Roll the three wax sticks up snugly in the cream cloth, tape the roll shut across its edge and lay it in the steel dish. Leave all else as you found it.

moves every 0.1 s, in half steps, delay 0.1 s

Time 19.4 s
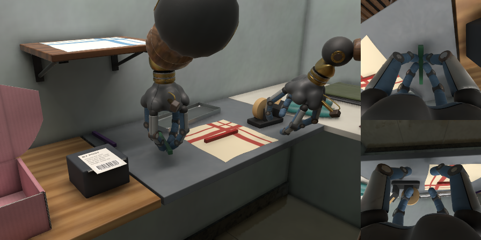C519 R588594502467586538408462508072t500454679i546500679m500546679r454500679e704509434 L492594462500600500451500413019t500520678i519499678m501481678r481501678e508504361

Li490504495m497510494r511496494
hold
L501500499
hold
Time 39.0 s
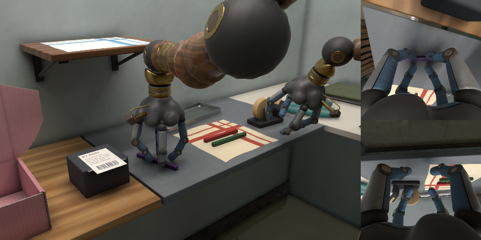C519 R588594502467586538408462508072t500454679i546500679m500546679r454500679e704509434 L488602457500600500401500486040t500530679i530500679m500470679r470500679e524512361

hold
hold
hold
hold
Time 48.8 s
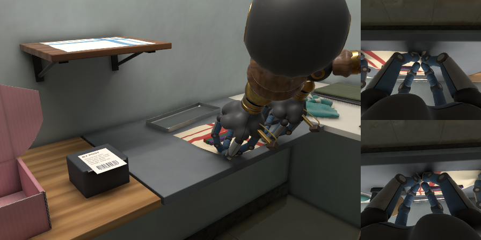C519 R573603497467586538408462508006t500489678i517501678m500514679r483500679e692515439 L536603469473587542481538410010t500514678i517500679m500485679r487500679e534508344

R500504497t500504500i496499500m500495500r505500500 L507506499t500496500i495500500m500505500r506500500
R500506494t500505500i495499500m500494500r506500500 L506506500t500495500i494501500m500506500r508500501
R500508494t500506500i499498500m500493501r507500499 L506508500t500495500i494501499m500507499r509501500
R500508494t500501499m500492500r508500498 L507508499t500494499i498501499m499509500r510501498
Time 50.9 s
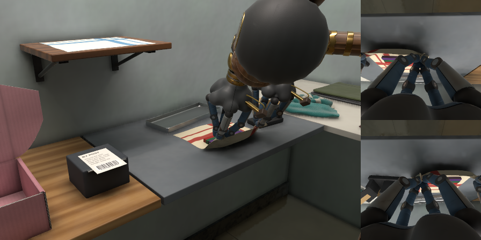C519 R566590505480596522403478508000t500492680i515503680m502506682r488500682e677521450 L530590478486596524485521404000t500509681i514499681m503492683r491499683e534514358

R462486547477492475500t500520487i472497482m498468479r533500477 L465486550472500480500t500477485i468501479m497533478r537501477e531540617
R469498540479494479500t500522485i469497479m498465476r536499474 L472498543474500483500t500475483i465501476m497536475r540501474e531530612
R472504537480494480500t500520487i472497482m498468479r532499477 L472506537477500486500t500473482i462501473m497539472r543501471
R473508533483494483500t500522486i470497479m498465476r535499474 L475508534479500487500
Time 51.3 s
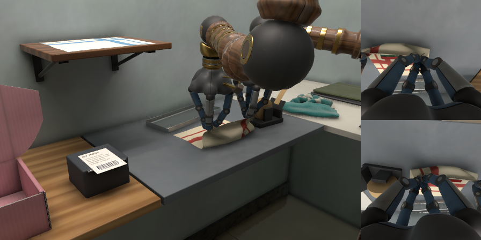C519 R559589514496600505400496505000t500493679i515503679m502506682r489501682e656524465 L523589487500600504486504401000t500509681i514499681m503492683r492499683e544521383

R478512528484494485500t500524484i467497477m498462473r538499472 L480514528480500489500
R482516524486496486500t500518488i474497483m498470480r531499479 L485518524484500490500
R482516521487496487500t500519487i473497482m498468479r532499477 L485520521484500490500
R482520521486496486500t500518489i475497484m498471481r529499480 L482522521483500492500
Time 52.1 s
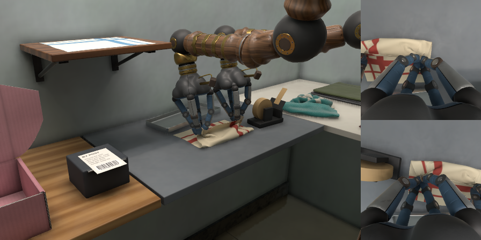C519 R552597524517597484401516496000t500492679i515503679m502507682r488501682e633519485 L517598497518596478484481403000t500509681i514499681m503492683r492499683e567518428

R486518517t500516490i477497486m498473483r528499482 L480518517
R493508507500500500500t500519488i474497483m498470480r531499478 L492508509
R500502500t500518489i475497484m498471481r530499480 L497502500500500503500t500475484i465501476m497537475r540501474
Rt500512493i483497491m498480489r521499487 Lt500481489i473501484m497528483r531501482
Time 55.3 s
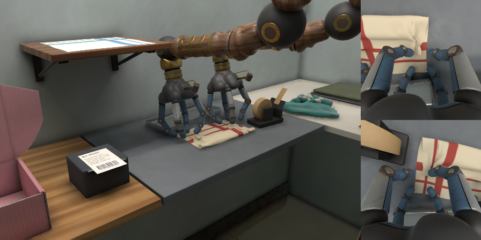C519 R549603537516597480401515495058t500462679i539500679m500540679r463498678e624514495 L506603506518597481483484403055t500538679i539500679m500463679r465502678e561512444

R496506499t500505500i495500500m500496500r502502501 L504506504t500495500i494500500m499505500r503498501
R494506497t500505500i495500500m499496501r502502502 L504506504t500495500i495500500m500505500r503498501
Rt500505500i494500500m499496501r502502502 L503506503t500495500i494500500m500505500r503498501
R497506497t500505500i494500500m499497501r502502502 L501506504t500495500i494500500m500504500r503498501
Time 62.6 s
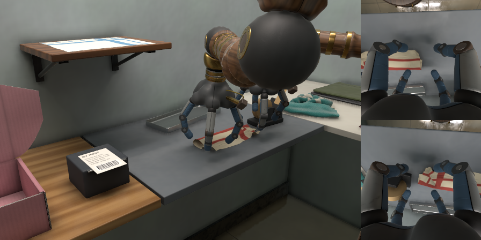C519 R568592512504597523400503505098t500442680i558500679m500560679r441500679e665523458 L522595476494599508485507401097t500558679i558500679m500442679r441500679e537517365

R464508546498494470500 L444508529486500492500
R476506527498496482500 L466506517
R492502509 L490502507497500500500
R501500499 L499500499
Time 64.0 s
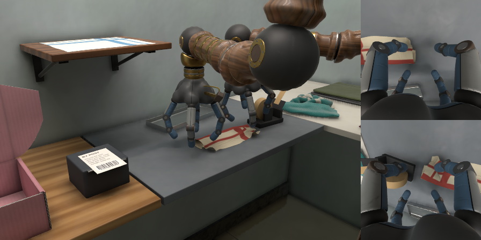C519 R563592520521595522402522502100t500440679i560500679m500560679r440500679e646523472 L512596481500600500485500401100t500560679i559500679m500440679r440500679e545522382

R503504500t500504499i498500500m500497500r503500500 L501504499t500497500i496500500m500503500r503500500
R506522503500508500500t500506499i495500500m500495500r505500500 L501522501t500495500i494500500m500506500r505500500
R509542506500516500500t500506500m500495500r505500500 L501540504r505500500
R506542503500512500500t500505500i495500500m500495500r505500500 L504540504t500495500i494500500m500506500r505500500
R501530499500506500500t500504500i495500500m500495500r505500500 L506530503t500495500i494500500m500506500r505500500
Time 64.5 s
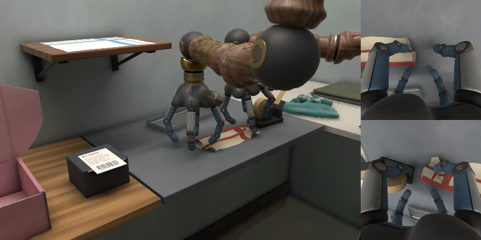C519 R563597521523595521403522508091t500445679i556500679m500556679r444500679e645523472 L512600482500600500485500401091t500555679i554500679m500445679r444500679e545522384

R499518496500502503500t500505500i495500500m500495500r505500500 L506516500t500495500i494500500m500506500r505500500
R499508496499500504500t500505500i495500500m500495500r505500500 L504506501t500495500i494500500m500506500r505500500
R501506496496500504500t500505500i496500500m501495500r505500500 L504504501t500495500i494499500m500506500r505500500e493500499
R500506497t500505500i496501500m501495500r505500500 L504504501t500495500i495499500m500506500r505500500
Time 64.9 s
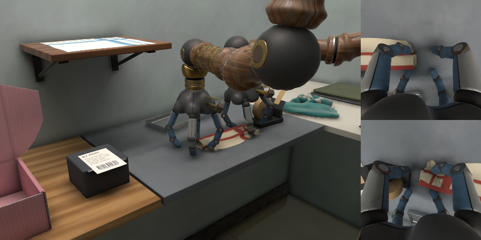C519 R563602520522596519403520510078t500452679i550499678m499549679r450500679e645523473 L513604483500600500485500401077t500549679i547501679m500452679r450500679e546522385

R500506497497502503500t500505500i496501500m501495500r505500500 L504504501t500495500i495499500m500506500r505500500
R500506497497502503500t500505500i496501500m501496500r505500500 Lt500495500i495500500m500505500r505500500
R500504497497500503500t500505500i496501501m501496500r505500500 L506502500t500495500i495500500m500505500r505500500
R500504497496500504500t500505500i497501501m501496500r505500500 L506502500t500495500i495500500m501505500r505500500
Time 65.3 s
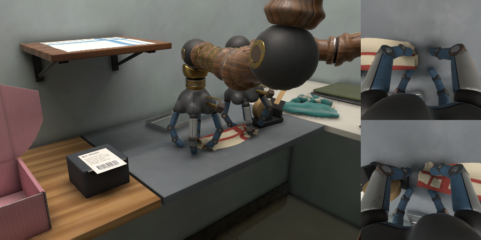C519 R562602520520597517402518510066t500458679i545499678m499543678r456500679e646523472 L514604483500600500485500401065t500543679i541500679m499458679r456500679e545522385

R500504497t500505500i496501500m501496500r505500500 L506502500t500495500i495500500m501505500r505500500
R500504497499502504500t500505500i496501500m500496500r505500500 L507502501t500495500i496500500m501505500r505500500
R500504497499502504500t500505500i496501500m500496500r505500500 Lt500495500i496500500m500505500r505500500
R500504497497500503500t500505500i496501500m500496500r505500500 L504502501t500495500i496500500m500505500r505500500
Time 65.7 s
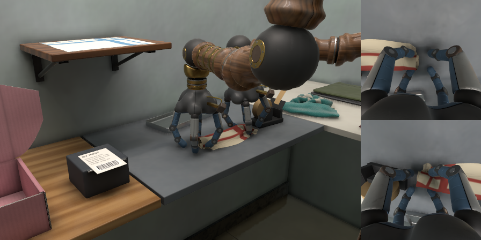C519 R562603519517598514402515511056t500464679i540499678m500539678r461500679e647523472 L515604484500600500485500401053t500536679i535500679m500464679r461500679e546522385

R500504497496500504500t500505500i496501500m500496500r505500500 L504502501t500495500i496500500m500505500r505500500
R500504497497502506500t500505500i496501501m500496501r505500500 L506502503t500495500i496500500m500505500r505500500
R499504496499502504500t500505500i497500501m500496501r505500500 L506502503t500495500i496500500m500505500r505500500
R499504496497502503500t500505500i496500501m500496501r505500500 L504502501t500495500i496499500m500505500r505500500
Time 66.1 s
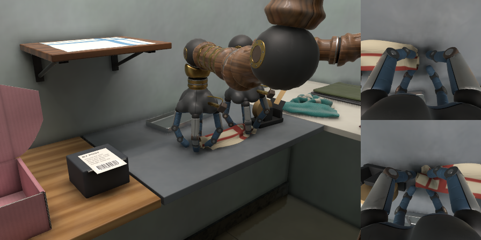C519 R561603519514598512401512511045t500470679i535500678m499534679r467500679e647523471 L516604484500600500485500401041t500530679i531501679m500469679r467500679e546522386

R499504496497500503500t500505500i496501500m501495500r505500500 L504502501t500495500i496499500m501505500r505500500
R500504497497500503500t500505500i495501500m501495500r505500500 L504502501t500495500i496500500m501505500r505500500
R500506497497502503500t500505500i495501500m501495500r506500500 L506502503t500495500i496500500m501505500r505500500
R499504496497502503500t500505500i496501500m501495500r506500500 L507502501t500495500i496500500m500505500r505500500
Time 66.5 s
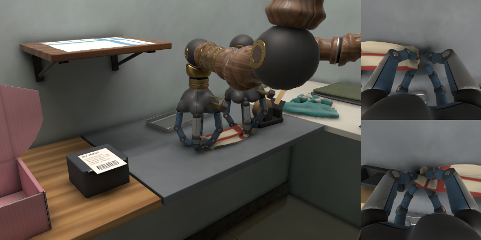C519 R561603518512599510401511511035t500475679i531499679m499529679r472500679e648523471 L516604485500600500485500401031t500525679i527500679m500474679r472500679e546522386

R499504496499500504500t500505500i496501500m501495500r506500500 Lt500495500i496500500m500505500r506500500
R499504496499500504500t500505500i496501500m501495500r506500499 L504502501t500495500i496500500m500505500r506500500
R501504496497502503500t500505500i496501500m501495500r506500499 Lt500495500i495500500m500506500r506500500
R500504497496502504500t500505500i496501500m501495500r506500500 L504504501t500495500i495499500m501506500r506500500
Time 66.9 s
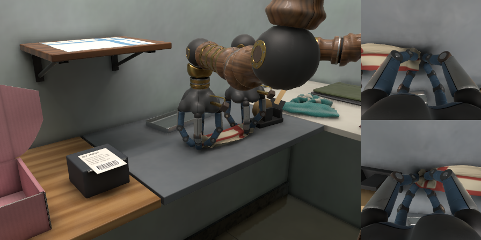C519 R560604518509599508401508512023t500481679i525499678m499524679r478500679e649523471 L517604485500600500485500401020t500519679i523501679m499480679r478500679e547522386

R499504496t500505500i496501500m501495500r505500500 L504504501t500495500i495499500m501506500r506500500
R499504496497500503500t500505500i496501500m501495500r505500500 L504504501t500495500i495499500m501506500r506500500
R499504496496500504500t500506499i496501500m502495500r506500499 L504504501t500495500i495499500m501506500r506500500
Rt500507499i495501500m502495500r506500500 L506504500t500495500i494498500m501506500r506500500
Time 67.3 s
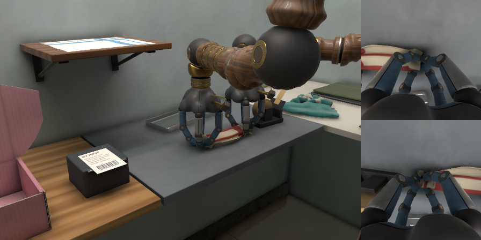C519 R559604517506600505401506513013t500486680i522499679m498518679r484500679e649523471 L518604486500600500485500401008t500513679i518502679m499486680r485500679e547522387

R499504496497502503500t500504499i495501500m502494500r506500500 L506504500t500494499i494498499m502507499r507500499
R497506494497502506500t500502499i500501500m501494500r507499499 L507506501t500493499i493498499m502509500r508500499
Rt500502498m501493499r503500498 Lt500492500i492498499m502510500r510500500
R499508496497500503500m501492499 L507508501t500491499i491498498r511499499
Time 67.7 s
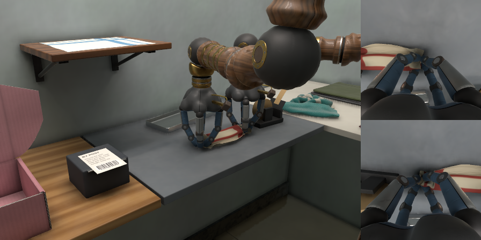C519 R559604517503600503401502514009t500486681i521499680m499514681r486499681e650523470 L518603486499600500485500401001t500511681i515502681m497490682r487501682e547522387

R499508496496500504500t500506497i496501498m501495497r506501497 L507510501t500493498i489497499m502504496r511499497
R501506496496502504500t500514492i484501492m501485490r519501490 L504510501t500487494i487497493m502514494r515499493
R503496497t500522487i473502484m501474481r530501481 L503500500t500477488i474497484m502528485r529499484
R503482500t500527483i466501478m500466475r537501474 L500486500t500469482i465498473m502541475r541499474
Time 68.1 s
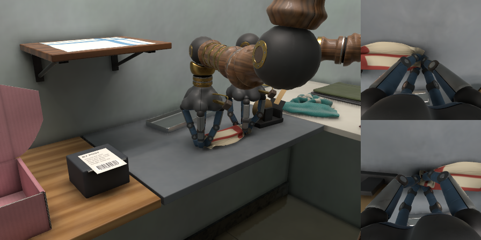C519 R559604516500600501401500514006t500487681i521499679m500512680r486499680e651523470 L519603486499600500485500401003t500511684i513502683m498488683r489501684e547522387

R506464503i471501481m500467476 L496466496t500468481i463498472m502545471r544500471
R510448504t500525484 L494448492
R507432504i472501481 L496432493
R506426503 L496426496m502544471r544500471
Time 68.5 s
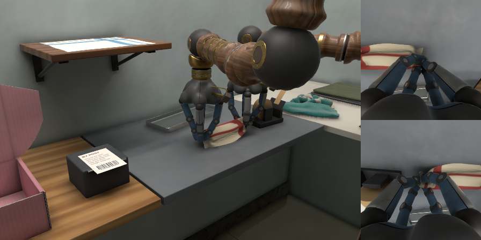C519 R560596517500600500401500515004t500489680i515499677m499512679r487501680e652524469 L518596486500600500485500401000t500508683i512503681m498490684r489500684e547522386

R504454501 L497454497
R504486501499500499500
hold
hold
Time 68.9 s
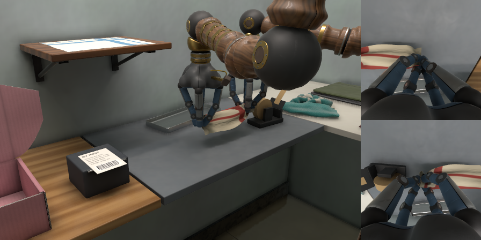C519 R560585517500600500401500515004t500489680i515499677m499512679r487501680e652524469 L517585486500600500485500401000t500508683i512502681m498490684r490500684e547522386

L500500497
Le491498497
hold
hold
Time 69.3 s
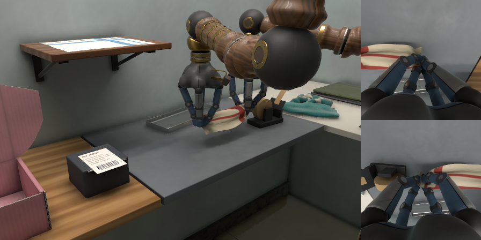C519 R560585517500600500401500514004t500489680i515499677m499512679r487501680e652523469 L517585486500600500485500401000t500508683i512502681m498490684r490500684e546522386

hold
hold
R534492505499516501500 L517492528506516503500
R565482511499532504500 L532482556509530506500
R575478512499538504500 L540476568510536507500
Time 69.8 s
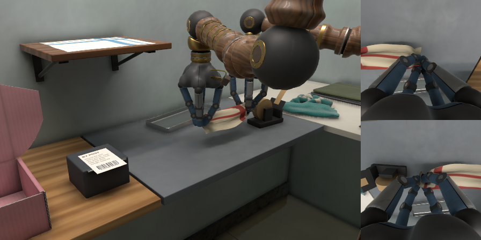C519 R563584518500600499402500519004t500489680i515499677m499512679r487501680e654524468 L519585488499600502480501402000t500508683i512502681m498490684r490500684e547522387

R572480509497536503500 L542478569511538506500
R568480508499536501500 L540478568511536506500
R567478507499538501500 L542478569513536504500
R565478505500538503500 L546478570513536504500
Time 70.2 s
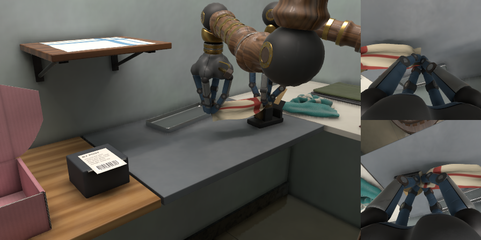C519 R578579520496600499411497546004t500489680i515499677m499512680r487500680e664523459 L528579504497599510454507412000t500508683i512502681m498490684r490500684e553523396

R562480505500536503500 L549478570514536503500
R559478505500536503500 L549478570514536503500
R555478507500536503500 L551478570514536503500
R554478505500536503500 L554478570514538500500
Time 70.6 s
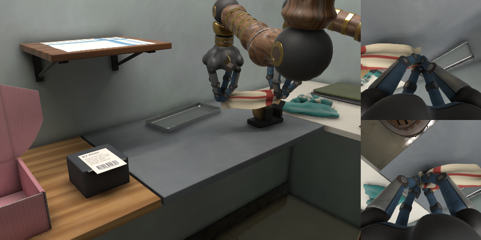C519 R593573521492600500431495572004t500489680i515499677m499512680r487500680e672521448 L540574522500598521428515432000t500508683i512503681m498490684r490500684e563523408

R552478504500536503500 L554478570513538498500e541490549
R548480505500536503500 L557478570514536497500e543488551
R548480508503538503500 L561478572514536497500
R550480510503538503500 L566482573513536496500
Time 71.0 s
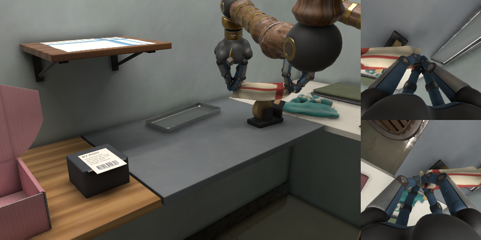C519 R603569522490599502450493587003t500489680i514500677m499512680r488501680e675520443 L552569536508596528414521454000t500508683i512503681m498490684r490500684e570521417

R550486512501536504500 L571488573513536496500
R550492515501536504500 L576492574513536496500
R550498518501538501500 L578496577511536494500e534472565
R547500521503536500500 L583498579508536494500e537464576
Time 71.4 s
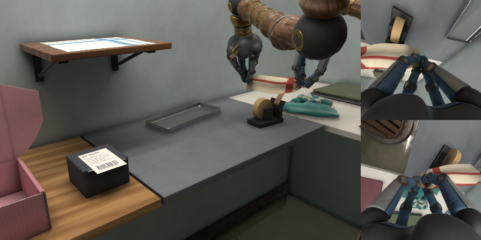C519 R615565526488599507481491598003t500489679i514500677m499512680r488501680e677517434 L570566555522592532405528486000t500508683i512503681m498490684r490500684e581515435

R545500522501536499500 L588500579504536499500e535456582
R545502525500538500500 L591500576503536500500e528450586
R541504524500536500500 L588500573501534499500e520446585
R530510518500530500500 L571508556500528500500e512450571
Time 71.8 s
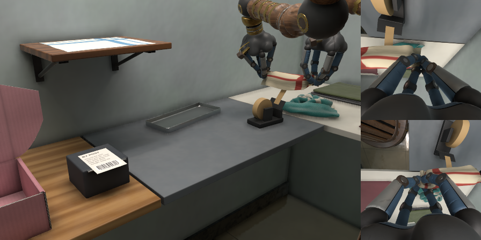C519 R626566532491599510510490599003t500489679i514500677m499512680r488501680e674517432 L591566572533591526406530514000t500508683i512503681m498490684r490500684e587503454

R517520511501522499500e506500503 L548518536501522501500e503462551
R501532499501512499500e516498501 L517530514503512500500
R489538489 L494538494
R489526489 L489528489
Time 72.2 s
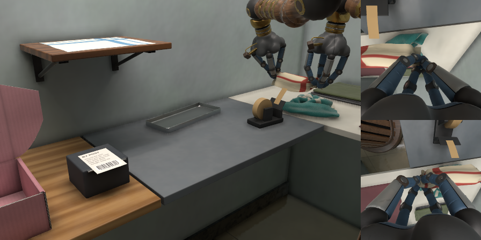C519 R629570534493599512523490597003t500489679i514500677m499512680r488501680e675517432 L600570580536591521408530527000t500508683i512503681m498490684r490500684e587498461

R493510490 L493512493
R497504494
L500502497
hold
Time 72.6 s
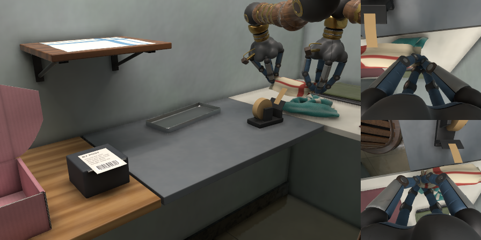C519 R627573533493599512524490597003t500489679i514500677m499512680r488501680e676517431 L598573579536591522408530527000t500508683i512503681m499490684r490500684e586499460

hold
hold
hold
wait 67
R484500487 L484500487
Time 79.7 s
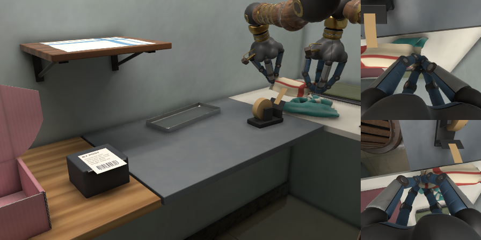C519 R627573533493599512523490597003t500489679i514499677m499512680r488501680e676517431 L598574579536591522408530527000t500508683i512503681m499490684r490500684e586499460

R470502476 L469500478
R467502473 L466502475
R469500478 L470500479
R476500482 L473502482
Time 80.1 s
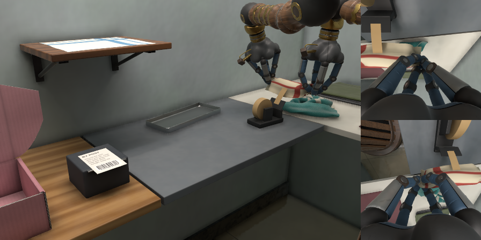C519 R621574529493599512523490597003t500489679i514499677m499512680r488501680e676516431 L592574575536591522408530527000t500508683i512503681m499490684r490500684e584503456

R482500485 L479500485
R484500487 L484500487
R489500489 L490500490
R491496492 L491496494
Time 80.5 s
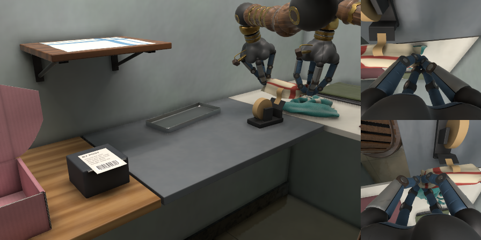C519 R617574527493599512523490597003t500489679i514499677m499512680r488501680e676516431 L588574572536591522408530527000t500508683i512503681m499490684r490500684e583504454

R493490493 L491490494
R489480489 L487480490e504500496
R482470485 L482470485
R477466483 L477466483
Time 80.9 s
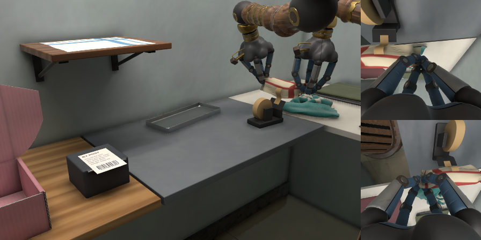C519 R615571525493599512523490597003t500489679i514499677m499512680r488501680e676516431 L586571571536591522408530527000t500508683i512503681m499490684r490500684e583505453

R476468482 L476466482
R474470480 L474468480
R473470479 L472468480
R472464478 L470464479
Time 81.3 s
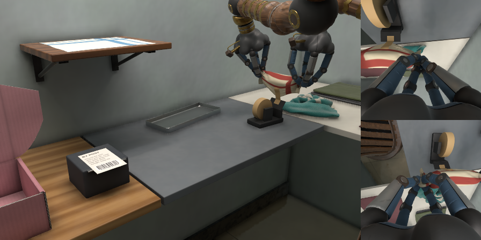C519 R609564522493599512523490597003t500489679i514499677m499512680r488501680e675517432 L581564567536591522408530527000t500508683i512503681m499490684r490500684e581506451

R470458476 L470460479
R469452478 L470452479
R472448480 L470446479e500498506
R484466487 L482466485
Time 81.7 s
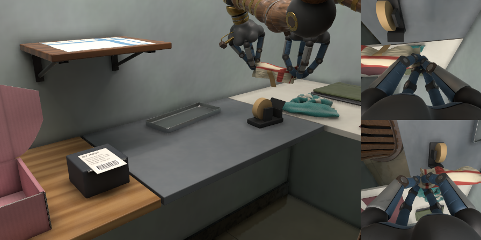C519 R601553517493599512523490597003t500489679i514499677m499512680r488501680e672519438 L573553563536591523408530527000t500508683i512503681m499490684r490500684e580507450

R496490493 L497490494
L501500499
hold
hold
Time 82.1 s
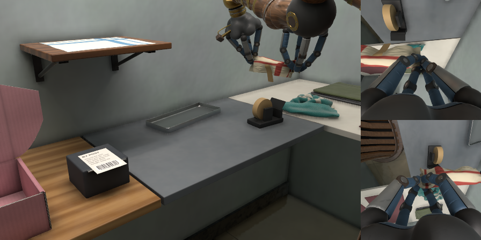C519 R600550516493599512523490597003t500489679i514499677m499512680r488501680e672519438 L572550562536591522408530527000t500508683i512503681m499490684r490500684e580507450

hold
L499500496
R500500497
hold
L500500497
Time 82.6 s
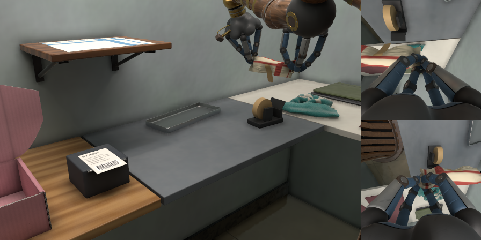C519 R600550517493599512523490597003t500489679i514499677m499512680r488501680e672519438 L571550562536591522408530527000t500508683i512503681m499490684r490500684e580507450

R501500496
hold
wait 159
R480524497500484500500 L456524479499484501500
R459548499500468497500 L413546460499468501500
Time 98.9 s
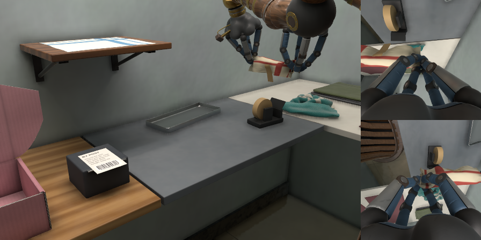C519 R599550516492599512522490597003t500489679i514499677m499512680r488501680e672519438 L570550562536591523408530525000t500508683i512503681m499490684r490500684e580507450

R450554499501464493500 L398556450499462501500e476532448
R449552500503464491500 L402554451499462504500e480526452
R449554503504462493500 L405554451496462504500e478522453
R446554506504462493500r535499475 L409552450496462504500e477520455
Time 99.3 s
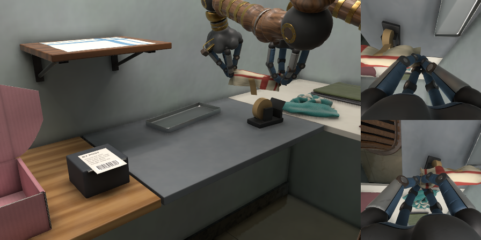C519 R588562517495599511494489599003t500489679i514499677m499512680r488501680e669521445 L547563552526592530404528497000t500508683i512503681m498490684r490500684e575513440

R445554507506462491500 L411552448496462504500e478520456
R442554507507462493500 L412554447494462506500e480516461
R439554508507462493500 L413554445494464506500e480514463
R439554508507462493500 L416552445494464503500e481512468
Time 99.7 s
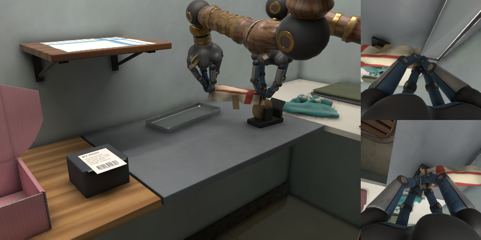C519 R574576520499599514461487591003t500490679i514499677m500512679r488502680e662523456 L524576540513594532409524465000t500508683i512503681m498490684r490500684e568518428

R439552508507464496500 L422552445494462503500e483510469
R442552502508468497500 L433552443494466503500e484510468
R459550473510478496500 L456550437493480504500
R477548444510492496500 L477546432492492506500
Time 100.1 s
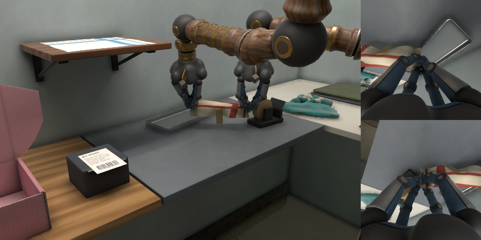C519 R562587520500598520441484579003t500490679i514499677m500512679r488502680e657524463 L509588528504596529420521444000t500508683i512503681m498490684r490500684e564521421

R488542429508498497500 L488540432489498509500
R494538432507500496500 L495538436487500510500
R495536439506500497500 L497534443489500511500
R495532448504500499500 L495530451490500510500
